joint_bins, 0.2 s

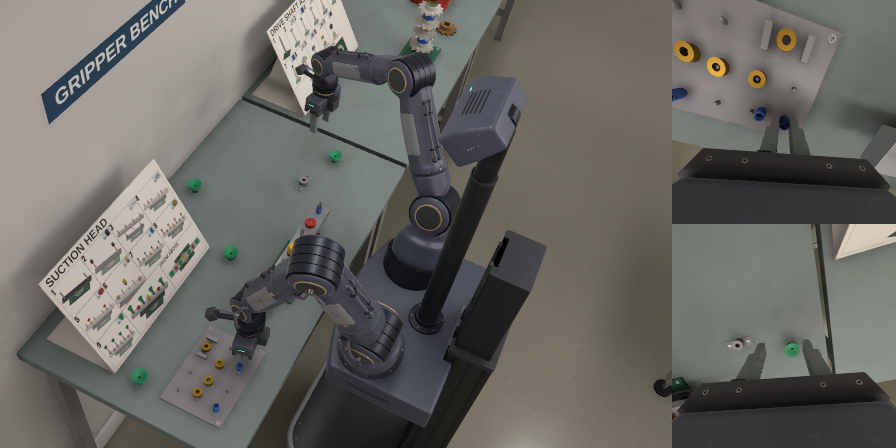R joints 3 30 -27 82 -6 62 -14, 482 -421 132, 0 -1 -100, -16 -99 1, 52. L joints -1 19 -17 132 -31 28 24, 317 277 31, 0 0 -100, 21 -98 0, 14. Torso joints 540. Base. Camera -67 1016 1571, 19 -60 -77, -90 -43 12

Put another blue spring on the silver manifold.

128 128 128 128 128 128 128 121 126 120 130 127 131 137 126 20 128 128 128 128
